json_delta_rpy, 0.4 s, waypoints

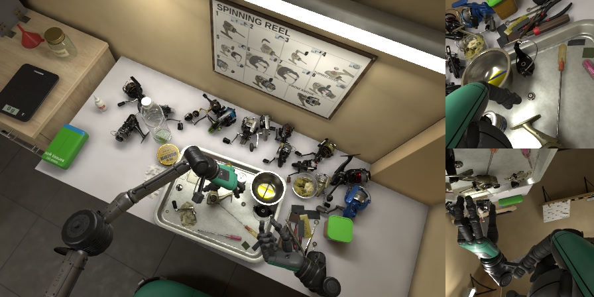R 536 -168 199, 68 61 41, -40 77 -50, 7, tips 15 32 124, 16 64 126, 6 44 75, -10 40 66, -21 39 59. L 603 -3 77, -15 11 -98, -26 96 14, 96, tips 15 11 123, 23 -103 125, 6 -105 125, -10 -40 66, -21 -39 60. Base. Camera 399 -78 1039, 34 12 -93, 35 -94 0

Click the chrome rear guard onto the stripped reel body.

{"right": {"position": {"x": -0.5, "y": 0.4, "z": -0.3}, "grip": 0.08, "thumb": {"thumb_x": -0.1, "thumb_y": 0.0, "thumb_z": 0.0}, "index": {"index_x": -0.1, "index_y": 0.3, "index_z": 0.5}, "middle": {"middle_x": 0.0, "middle_y": 0.0, "middle_z": -0.4}, "little": {"little_x": 0.2, "little_y": 0.0, "little_z": -0.8}}, "left": {"position": {"x": 0.7, "y": -0.3, "z": 30.9}, "rotation": {"roll": 0.0, "pitch": 0.1, "yaw": 0.0}, "thumb": {"thumb_x": 0.1, "thumb_y": -0.2, "thumb_z": 0.3}, "index": {"index_x": 0.1, "index_y": -1.8, "index_z": -0.2}, "middle": {"middle_x": -0.1, "middle_y": -0.1, "middle_z": -0.1}, "ring": {"ring_x": 0.0, "ring_y": -0.1, "ring_z": 0.0}, "little": {"little_x": -0.1, "little_y": -0.4, "little_z": -0.4}}, "base": {"forward": 0.3, "left": -0.3, "turn_left": 0.0}}
